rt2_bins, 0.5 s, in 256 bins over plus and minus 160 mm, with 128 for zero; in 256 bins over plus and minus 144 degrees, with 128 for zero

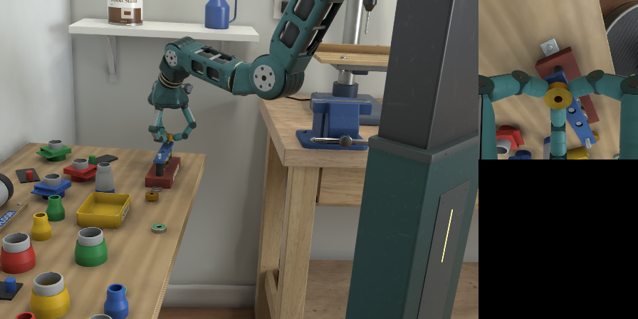R 549 26 73, 0 0 -100, -98 22 0, 24, tips 0 -21 135, 18 10 136, -17 10 135. Base. Camera -500 880 501, 65 -69 -33, -72 -70 6

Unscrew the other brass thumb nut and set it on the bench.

0 128 128 133 128 128 128 239 128 128 128 128 128 128 128 128 128 128 128 128
